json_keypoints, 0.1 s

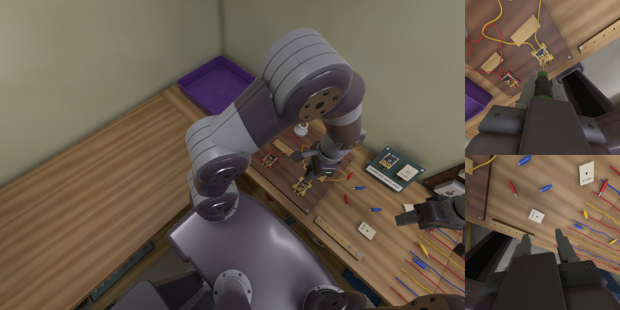R 422 -250 172, 1 -1 -100, 59 -81 1, 52. L 356 45 161, 1 0 -100, -74 -68 -1, 30. Base. Camera -13 46 749, 34 34 -88, 71 -70 0
{"right": {"points": [421.4, -249.2, 292.2, 401.3, -220.8, 171.9, 443.3, -278.8, 172.5]}, "left": {"points": [355.0, 45.3, 281.1, 337.7, 28.2, 161.0, 374.5, 62.0, 161.3]}, "base": [0.0, 0.0, 0.000]}

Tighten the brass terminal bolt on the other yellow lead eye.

{"right": {"points": [421.4, -249.5, 292.1, 401.3, -221.1, 171.8, 443.3, -279.0, 172.4]}, "left": {"points": [356.4, 45.3, 279.4, 337.5, 39.7, 159.3, 376.9, 49.8, 159.5]}, "base": [0.0, 0.1, 0.000]}
